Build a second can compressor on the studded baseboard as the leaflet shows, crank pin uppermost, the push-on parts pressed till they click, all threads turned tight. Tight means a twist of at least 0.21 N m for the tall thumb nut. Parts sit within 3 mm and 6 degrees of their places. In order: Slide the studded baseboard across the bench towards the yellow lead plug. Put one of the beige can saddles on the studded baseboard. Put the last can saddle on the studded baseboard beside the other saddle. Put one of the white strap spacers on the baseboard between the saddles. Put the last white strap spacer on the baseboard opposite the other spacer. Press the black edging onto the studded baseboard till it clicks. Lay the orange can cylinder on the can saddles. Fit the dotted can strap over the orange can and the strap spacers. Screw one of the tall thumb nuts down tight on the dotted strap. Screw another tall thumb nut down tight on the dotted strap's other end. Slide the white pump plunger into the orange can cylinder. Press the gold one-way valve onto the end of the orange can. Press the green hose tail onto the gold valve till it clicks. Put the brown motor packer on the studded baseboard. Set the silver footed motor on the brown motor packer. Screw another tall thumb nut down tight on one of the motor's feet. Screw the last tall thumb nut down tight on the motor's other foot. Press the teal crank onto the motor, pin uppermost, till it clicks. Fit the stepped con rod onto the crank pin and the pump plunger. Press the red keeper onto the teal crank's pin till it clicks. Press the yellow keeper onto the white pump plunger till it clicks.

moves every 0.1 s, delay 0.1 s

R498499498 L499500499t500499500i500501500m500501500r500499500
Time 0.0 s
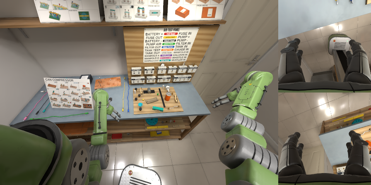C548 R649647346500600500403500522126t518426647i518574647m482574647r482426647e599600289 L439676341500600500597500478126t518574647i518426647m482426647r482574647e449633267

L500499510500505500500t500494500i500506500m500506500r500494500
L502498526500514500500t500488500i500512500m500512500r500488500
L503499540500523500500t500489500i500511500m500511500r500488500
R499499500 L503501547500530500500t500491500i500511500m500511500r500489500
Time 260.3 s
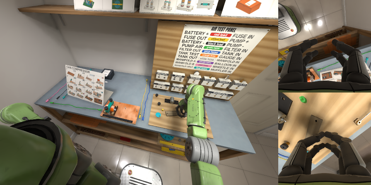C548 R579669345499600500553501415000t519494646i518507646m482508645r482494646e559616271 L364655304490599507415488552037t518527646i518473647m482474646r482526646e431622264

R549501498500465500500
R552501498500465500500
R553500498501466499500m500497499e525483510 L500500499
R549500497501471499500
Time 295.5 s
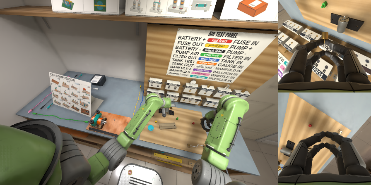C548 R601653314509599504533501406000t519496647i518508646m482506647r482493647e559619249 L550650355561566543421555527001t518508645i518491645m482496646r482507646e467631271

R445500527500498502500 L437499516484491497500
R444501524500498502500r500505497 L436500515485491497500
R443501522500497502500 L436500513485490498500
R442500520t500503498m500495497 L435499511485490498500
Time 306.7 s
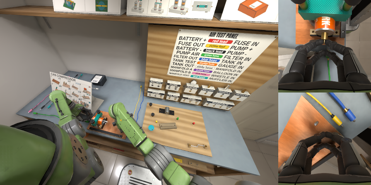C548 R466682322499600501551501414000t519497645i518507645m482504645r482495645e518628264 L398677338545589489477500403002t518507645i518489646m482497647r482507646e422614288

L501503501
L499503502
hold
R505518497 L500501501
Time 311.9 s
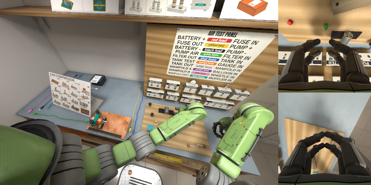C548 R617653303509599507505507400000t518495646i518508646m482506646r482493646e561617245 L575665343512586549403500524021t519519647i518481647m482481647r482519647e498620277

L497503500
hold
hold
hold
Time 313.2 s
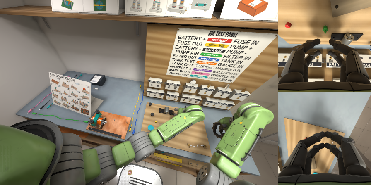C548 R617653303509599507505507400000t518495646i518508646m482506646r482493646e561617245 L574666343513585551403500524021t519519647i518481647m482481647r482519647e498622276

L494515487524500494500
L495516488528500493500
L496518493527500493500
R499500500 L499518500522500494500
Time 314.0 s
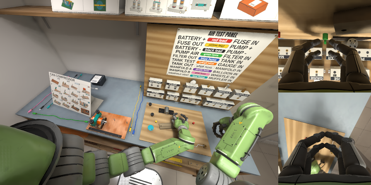C548 R617653303509599507505507400000t518495646i518508646m482506646r482493646e562617246 L574678343521549585403500524021t519519647i518481647m482481647r482519647e488637265

hold
L498498499
hold
hold
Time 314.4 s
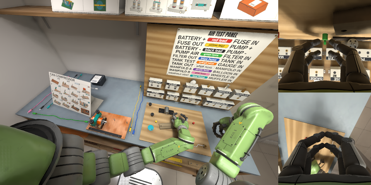C548 R617653303509599507505507400000t518495646i518508646m482506646r482493646e562618246 L574678343521548585403500524021t519519647i518481647m482481647r482519647e488638265

Lt500495500i500505500m500505500r500495500
hold
Lt500495500i500505500m500505500r500495500
Lt500495500i500505500m500505500r500495500
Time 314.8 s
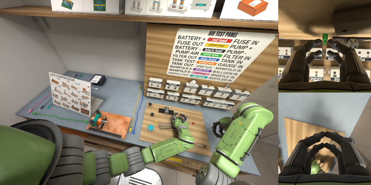C548 R617653303509599507505507400000t518495646i518508646m482506646r482493646e562618246 L574678343521549585403500524013t519514647i518485647m482485647r482515647e488638265

Lt500495500i500505500m500505500r500495500
Lt500495500i500506500m500505500r500495500
Lt500500499i500501500m500506500r500495500
Lt500501499i500500499m500506500r500495500
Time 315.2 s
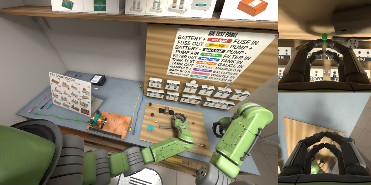C548 R617653303509599507505507400000t518495646i518508646m482506646r482493646e562618246 L574677343521548585403500524007t519511647i518488648m482490647r482509647e488638265

Lt500496499i500505498m500502499r500498499
Lt500492498i500511496m500506496r500493496
Lt500488496i500516494m500511494r500488494
Lt500488494i500517492m500513493r500487493
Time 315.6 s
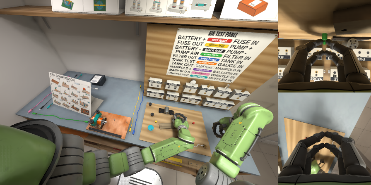C548 R617653303509599507505507400000t518495646i518508646m482506646r482493646e562618246 L574677343521548585403500524004t519510647i518489647m482494646r482506646e488638265

Lt500492496i500512495m500508496r500492496
Lt500495498i500508497m500504498r500496498
hold
Lt500494498i500509497m500505498r500495498
Lt500493497i500510496m500507497r500493497
L499494500t500491496i500513495m500509496r500491496
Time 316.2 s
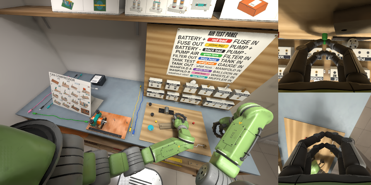C548 R617653303509599507505507400000t518495646i518508646m482506646r482493646e562618246 L574677343521548585403500524004t518509647i518489647m482494646r482506645e488638265

L499484500t500490496i500514494m500511495r500490495
L499480500t500491496i500513495m500509496r500491496
Rt500503499 Lt500495498i500508497m500504498r500496498
L499496499
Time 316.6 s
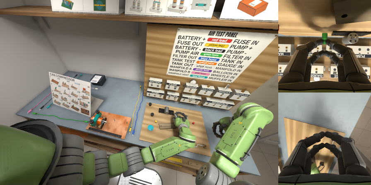C548 R617653303509599507505507400000t518495646i518508646m482506646r482493646e562618246 L574672343521549585403500524003t518509647i518490647m482494645r482506645e488638265

hold
hold
hold
R488499511 L490492504496499495500
R475498523500500501500 L479486508490497490500
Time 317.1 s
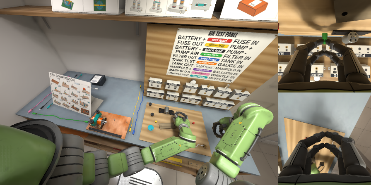C548 R617653303509599507505507400000t518495646i518508646m482506646r482493646e562618246 L574672343521548585403500524004t518509647i518489647m482493645r482506645e488637265

R461498531499500501500 L465484514484494484500
R451498532 L455484519479491479500t500494498m500506498r500495498
R446499531500501501500 L448483520477489477500t500493497i500510496m500507497r500493497
R445499528500501501500 L445483520476487478500t500492496i499512495m500509496r500492496
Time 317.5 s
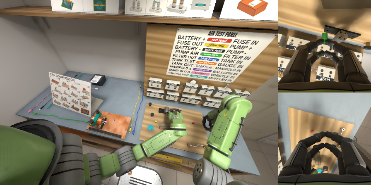C548 R603653315508599506505505400000t518495646i518508646m482506646r482493646e559618250 L561667348527561575404525514004t518509647i518490647m482494645r482506645e477639266

R445500525t500502499 L443484519475486480500t500491496i499513495m500510496r500490496
R444500523500500501500 L441484518474486482500t500490495i499515493m500511495r500489495
R443500521500500502500 L439484516475486484500t500489495i499516492m500512494r500488494e484493509
R441500519500500502500 L438485515476485486500i499516493e486492511
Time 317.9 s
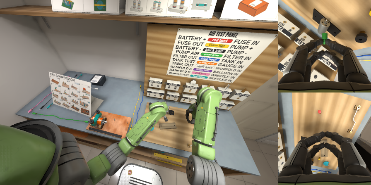C548 R580653326508600505504505400000t518495646i518508646m482506646r482493646e554619254 L539660356535575556417552482003t518509646i518490647m482494645r482506645e466637267

R440501516500500502500 L437487513477485489500i499516493e487490514
R440501513e485495510 L436488510478486491500i499516493e494494510
R440502511500500502500 L435489507479487492500
R440501509500500502500 L436490505480487494500
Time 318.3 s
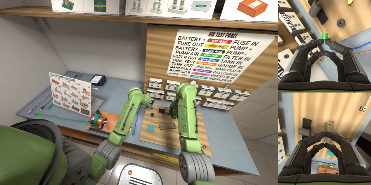C548 R555655333506600504503504400000t518495646i518508646m482506646r482493646e548619258 L513656360540583538434555449003t518509646i518490647m482494645r482505645e460635272

R439502506499501502500 L436491503481487495500
R439502504 L436492500482488496500
R439503501500500502500 L435493497483490497500
R439503499500500502500 L435495495485490498500
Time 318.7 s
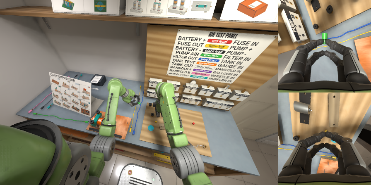C548 R529656336505600503502503400000t518495646i518508646m482506646r482493646e541619263 L486652361543588522450543425003t518509646i518490647m482494645r482505645e454629277

R440504496 L436496492486491499500
R440505494500500502500 L437497489487492500500
R440506492499500502500 L437498487489493500500
R441507491499500503500 L437500486490493500500
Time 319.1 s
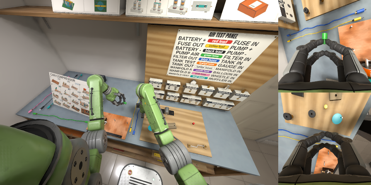C548 R503658335504600502502502400000t518495646i518508646m482506646r482493646e531620267 L460650358544589510462529412003t518509646i518490647m482494645r482505645e446620280

R442510489 L438502484491494501500
R443513486500501502500 L439503482492495501500
R445518483500501502500 L439505481493495501500
R451523482 L439506480494496501500
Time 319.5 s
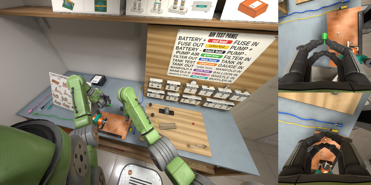C548 R478662331502600500502500400000t518495646i518508646m482506646r482493646e520621270 L434651351544590503469518407003t518509646i518490647m482494645r482505645e438612281

R468532480500500502500 L440510479495497501500
R485537481 L442513479495498501500
R497535487500500502500 L444518480496498501500e472495507
R501527495e503511496 L447524483e471502507
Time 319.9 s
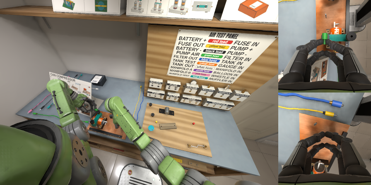C548 R464675323502600500501500400000t518495646i518508646m482506646r482493646e514627267 L409655343545589499474511404003t518509646i518490647m482494645r482505645e428607283

R502518499e503497498 L455535490499499502500e473514509
R501510500e502493499 L465542497499499502500i499516493e477521511
R501507499t500505498i500492497m500492497r500508497 L482541500i499516493
R502509498t500512494i500483492m500482491r500518491 L498533501i499516493
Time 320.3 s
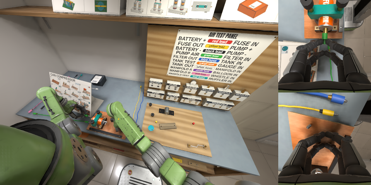C548 R463683323500600500501500400000t519495646i518508646m482506646r482493646e515628266 L389669339545589497476509403003t518509646i518490647m482494645r482505645e416610287

Rt500517490i500475486m500475485r500525485 L504518502i499516493
Rt500517491r500525486 L503507501i499516493
Ri500476487m500475486 Lt500491496i499514495m500510496r500490496
Lt500494498i498509497m500505498r500495498
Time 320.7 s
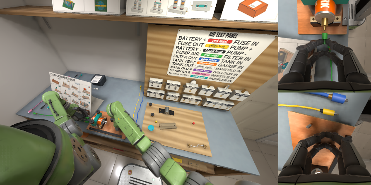C548 R463682323500600501501501400000t519497645i518507645m482504645r482494645e515628266 L389677340544590497476509403003t518509646i518490647m482494645r482505645e416616288

Lt500495498i498508497m500504498r500496498
Li498508497r500496498
Ri500475487r500525486 L501499499i498508496
L502499499i498508497
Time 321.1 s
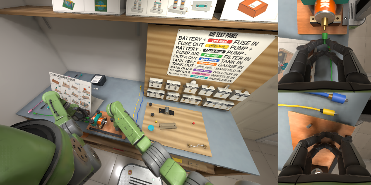C548 R463682323500600501501501400000t519497645i518507645m482504645r482494645e515628266 L389677340543590497476508403004t518509647i518490647m482494645r482506645e416616288

Li498508497
Li498508497
Rt500517491m500475486 Li498508497
Li498508497
R502510498 Li498508497
R502513498 Li498508497
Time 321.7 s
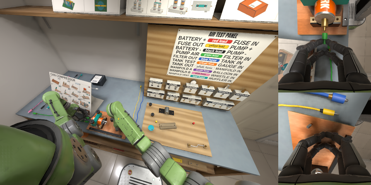C548 R463682323500600501501501400000t519497645i518507645m482504645r482494645e515628266 L389677340543590497476508403004t518509647i518489647m482494645r482506645e417616288

R502516498 Li498508497
R503517497 Li498508497
R503518497 Li498508497
Li498508497
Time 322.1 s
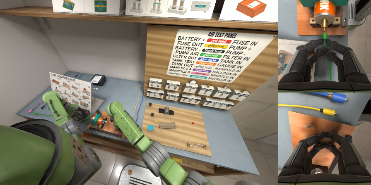C548 R462682324500600501501501400000t519497645i518507645m482504645r482495645e514628267 L389677341543590497476509403004t518509647i518489647m482494645r482506645e416616289

Li498508497
Li498508497
Li498508497
R503519498 L500501502499500497500i498508497
R503520498 L501502502498500493500i498508497
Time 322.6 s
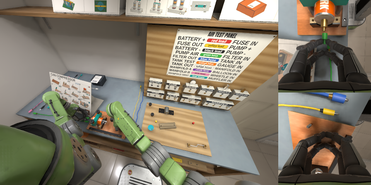C548 R462682324500600501501501400000t519497645i518507645m482504645r482495645e514628267 L389677341544590497476509403004t518509647i518489647m482494645r482506645e416616289

L502502502497500492500i498508497
L503501502i498508497
L503501502i498508497
Rr500525487 Li498508497
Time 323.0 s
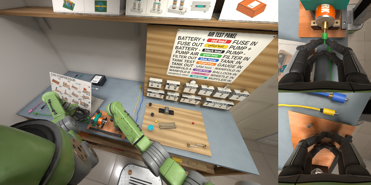C548 R462682324500600501501501400000t519497645i518507645m482504645r482495645e514628268 L390677341551586495476508403004t518509647i518489647m482494645r482506645e412613292

L501501501i498508497
L501502501t501493497i498510496m500506498r500494498
L502502501t501494497i498509496r500495498
Lt501493497i498510496m500507497r500493497
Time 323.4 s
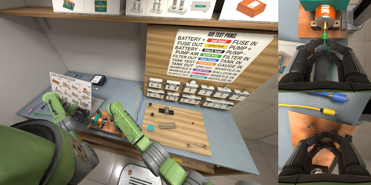C548 R462682324500600501501501400000t519497645i518507645m482504645r482495645e514628268 L391678341551586495476508403003t519509647i518489647m482494646r482506645e413613291

L500501502t500492496i498512495m500508496r500492496
Lt500491496i498513494m500510495r500490495
Li498513495r500491496
Li498513495
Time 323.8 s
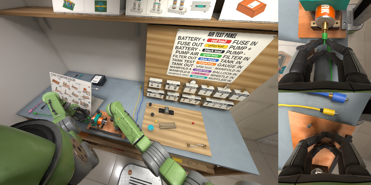C548 R462682324499600501501501400000t519497645i518507645m482504645r482495645e514628268 L390677341551586495476508403003t519509646i518490647m482494645r482506645e413613291

Li498513495m500509496
Li498513494
Lt500491496i498514494m500510496r500490496
L499502502t500490496i498515494m500511495r500489495
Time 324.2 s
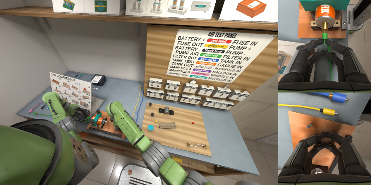C548 R462682324499600501501501400000t519497645i518507645m482504645r482495645e514628268 L390677341551586495476508403003t519509646i518490647m482494645r482506645e413613291

L497502503t500491496i498514494m500510495r500490495
Lt500492497i498512495m500509496r500492496
L498501502t500495498i498508497m500504498r500496498
Rt499516492 Li498508497
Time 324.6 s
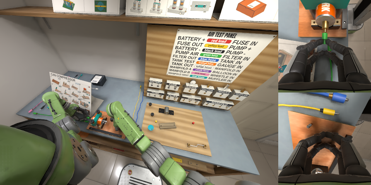C548 R462682324499600501501501400000t519497645i518507645m482504645r482495645e514628268 L390678341551586495476508403003t519509647i518490647m482494645r482506645e412613292

Li498508497
Li498508497
R503520497 Li498508497
Li498508497
L499502503i498508497
L499503503i498508497
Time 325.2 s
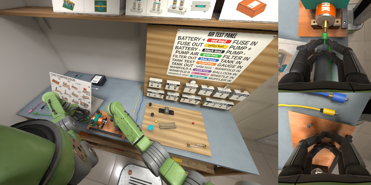C548 R462682324499600501501501400000t519497645i518507645m482504645r482495645e514628267 L389678341551586495476508403004t519509647i518490647m482494645r482506645e412613292

Li498508497
Li498508497
Li498508497
Li498508497
L500500500500500498500i498508497
L500499499500501497500i498508497
